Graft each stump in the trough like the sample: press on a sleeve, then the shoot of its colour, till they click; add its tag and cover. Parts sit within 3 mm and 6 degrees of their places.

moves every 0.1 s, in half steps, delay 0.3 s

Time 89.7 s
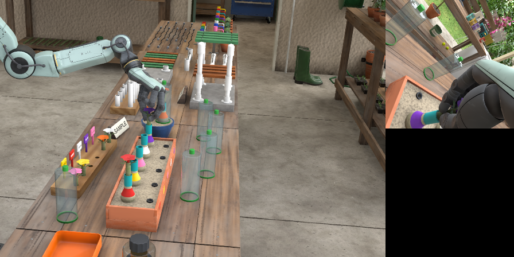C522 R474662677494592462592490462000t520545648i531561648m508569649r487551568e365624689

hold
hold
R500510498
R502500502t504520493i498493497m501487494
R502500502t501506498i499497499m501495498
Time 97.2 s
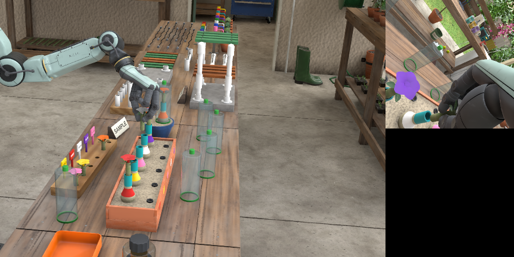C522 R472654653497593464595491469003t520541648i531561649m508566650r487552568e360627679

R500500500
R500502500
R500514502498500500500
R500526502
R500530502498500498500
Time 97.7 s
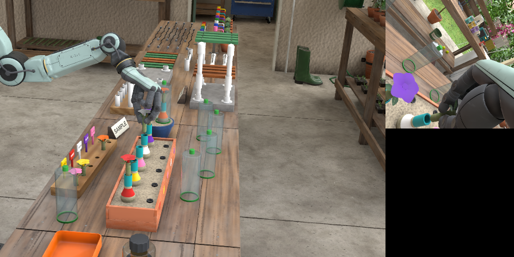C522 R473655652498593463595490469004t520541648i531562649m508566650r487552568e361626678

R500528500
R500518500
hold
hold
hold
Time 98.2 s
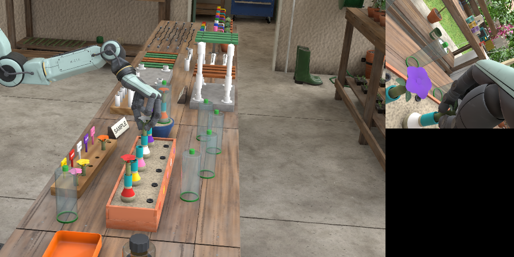C522 R473661652498592462595489469004t520541648i531562649m508566650r487552568e360627679

R500508500t500513496i499495498m500492496r500499501
R498516500t501520494i498492497m499489495
R496522501t502520493i498492497m499488494
R496528501t503522492i498491497m499487494r500500499
Rt504524490i498491496m500485492
R498522498t505526490i497491496m499482491
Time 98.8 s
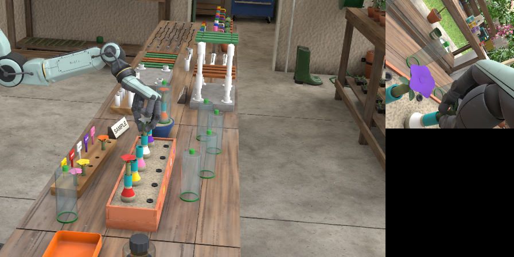C522 R473662653499592462594489469002t519542648i531561649m508566649r487551568e359628679

hold
R500520498r500501500
hold
R502508498500500502500
R502498500t505519493i499493497m503486493
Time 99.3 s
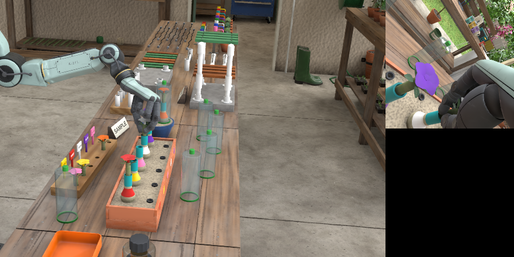C522 R472664653499592462594488469000t517545647i530559648m504566650r487551568e359628679

R502498500t501506498i499497499m501495498
Rt499500500i499500500m499500500
Rt499500500i500501500m499500500
Rt500499500i500502500m500500499
Rm500500499
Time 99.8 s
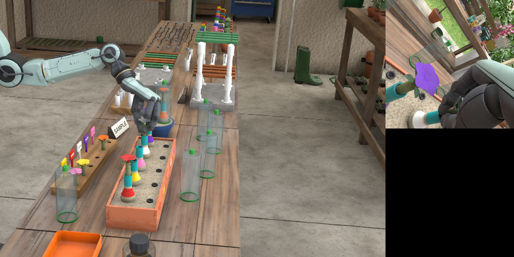C522 R472664653498593462595490469000t517544647i530558648m504566650r487552568e359628679

Rt500498499i500504500m500503499
Rt501493500i501512501m500508500r500498503
Rt502490501i501519501m503509500r500497507
Rt502494501m503505500r500497508
R500500502t502499501i500506501m504502500r500499507
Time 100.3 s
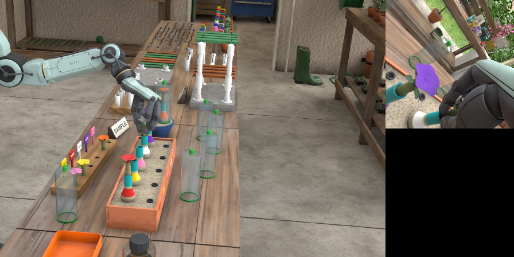C522 R473664653498592462595489469004t516542647i530561648m503569650r487552568e359628679

R507498517t501502501i500500501r500500505
R513494532m502500500r500500503
R515488542i500499500
R515482542
R512470528r500500501
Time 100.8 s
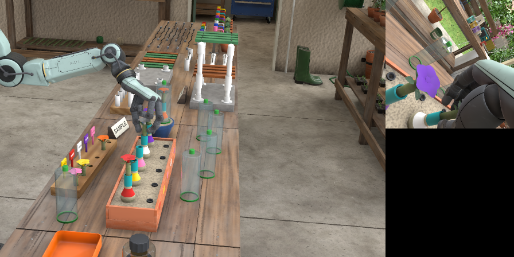C522 R473663654498592462595489469024t519535648i530578650m507577650r487549578e360627679

R502458512500502500500
R487444496500506500500
R472434483500510500500
R451446467502516502500
R434464454502522502500t500498500i500501500m500502500
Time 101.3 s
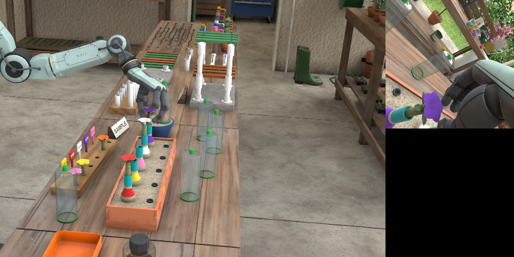C522 R476657663498592462594489469022t519536649i530577650m508577650r487549580e364625683

R421486444500526502500t500495500i500505500m500505500
R417502441498530502500t500492500i500508500m500508500
R415518442500530502500t500490500i500510500m500510500
R417526441500530502500
R417536443498530502500
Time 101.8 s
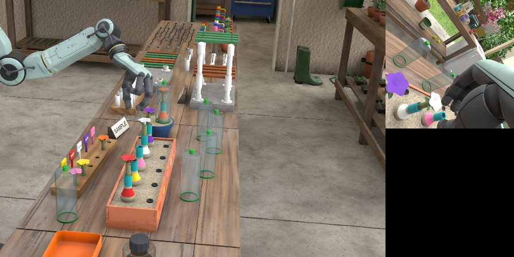C522 R461644653492593464588489454026t519534649i530579650m508579650r487549580e359628681

R421546444498528502500
R431560451500524502500
R441572459500520500500
R455584468498516500500
R467590478498512500500
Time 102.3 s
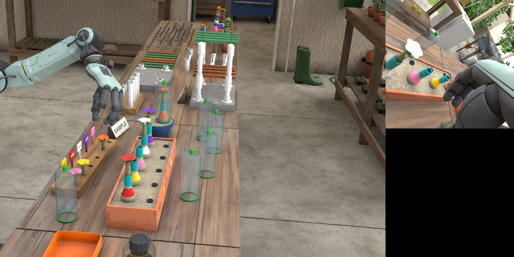C522 R439652638482593468572490432046t519524649i530588650m508589650r487549580e345634677

R482576489
R493556495500502500500
R498528498
R500508500
hold
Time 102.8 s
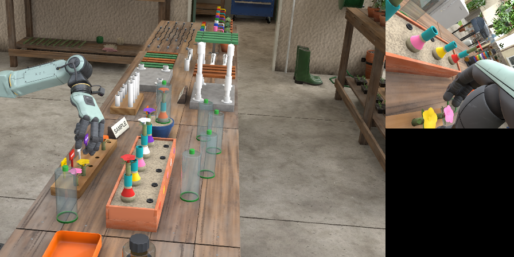C522 R427674630478593470563490423046t519524649i530589650m508589650r487549580e333638676

hold
R500524500
R500550502t501504500i500498500m500499500
R500558500502500502500t501507500i500495500m500495500
R500552500i500495500
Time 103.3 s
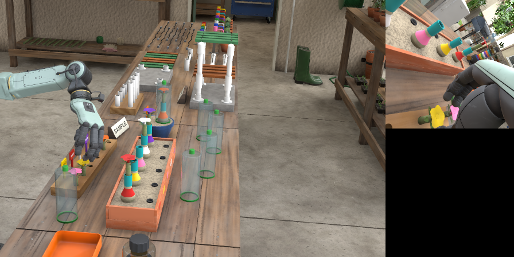C522 R427678630478593470562490422046t519524649i530589650m508589650r487549580e333638676

R500534500t500505500i500495500m500495500
R500516500t500504500i500495500m500495500
R500504500500500498500t500504500i500495500m500495500
Rt500504500i500494500m500495500
Rt500505500i500494500m500495500
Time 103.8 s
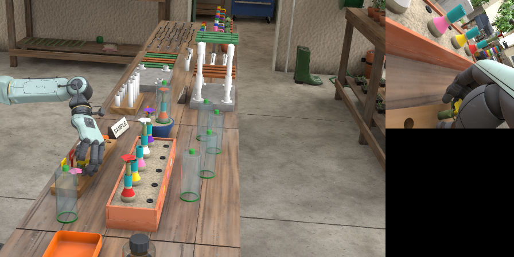C522 R427691630477593471562491422033t520531649i530583650m508584650r487549580e332638676

Rt500505500i500494500m500495500
Rt500505500i500494500m500495500
Rt500505500i500494500m500495500
Rt500505500i500494500m500495500
Rt500505500i500493499m500495500
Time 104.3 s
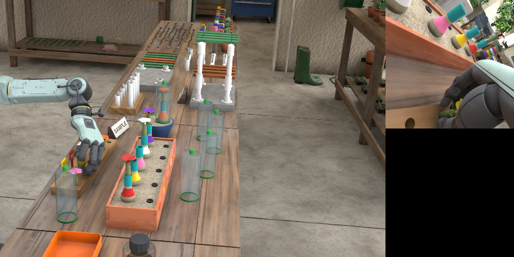C522 R427691630478593471562491422017t520538649i531573650m508575650r487549580e332638676

Rt500501500i500492499m500495500
Rt500504498i500498499m500499499
R500498500t500509497i499499499m500497498r500500497
R500486500t501515495i499497498m500495497r500500496
R500472500
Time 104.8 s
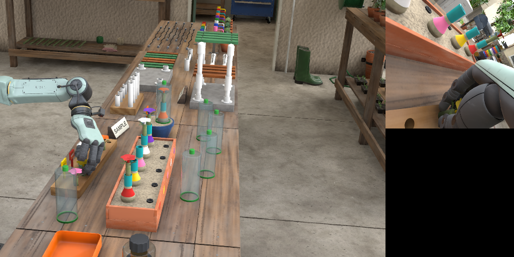C522 R427691630478593471562491422006t520541649i531565650m508569651r487549580e332638676

R502462500i499495498m499494497r500500497
R505454497m499493497r500500497
R524446485500498500500i499496499r500500497
R544440473500496500500r500500497
R560442463500494502500r500501497
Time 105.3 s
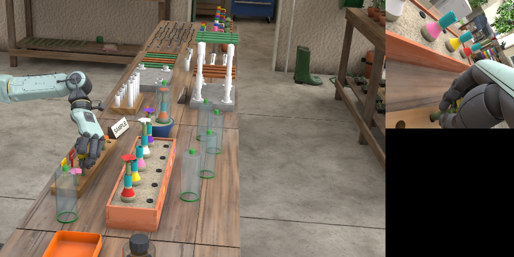C522 R428684630478593471562491422003t520545648i531565649m508570650r487549575e332638676

R571450455500494502500
R576452452500494500500r500501497
R576452452498494498500
R576452454498492498500
R576454454500492498500i499497499r500502498
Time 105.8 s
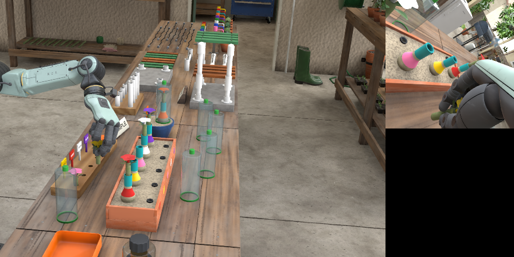C522 R442669621478593470566491425003t520545648i531565650m508570650r487550571e346634672

R573456455500494498500
R567460458500494498500
R553474469500494498500
R534490479500496498500
R515500491
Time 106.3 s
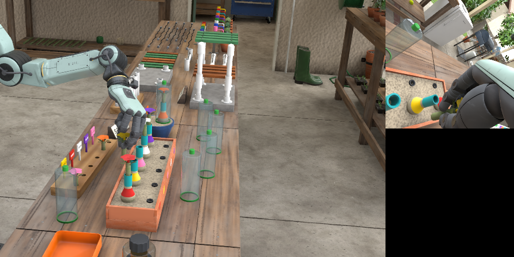C522 R463657608480593469570491429003t520545648i531565650m508570650r487552567e366622665

hold
hold
hold
R498514500
R498526502500500498500
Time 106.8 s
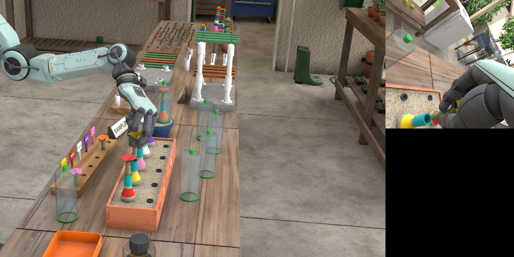C522 R469655604481593468572491431003t520545648i531565650m508570650r487552567e373616661

R498532502
R498528502
R500518500
R500506500
hold
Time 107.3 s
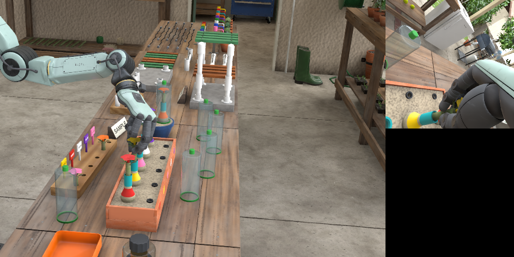C522 R469660605482593468571490431003t520545648i531565650m508570650r487552567e372617662

Rt500511497
R498502500t500514495i499496498m500491495r500500501
R498508500t502524491i498491496m499486493r500499501
R498516500t503529488i497489496m499484492
R498522500
R496528501i498490496r500501500
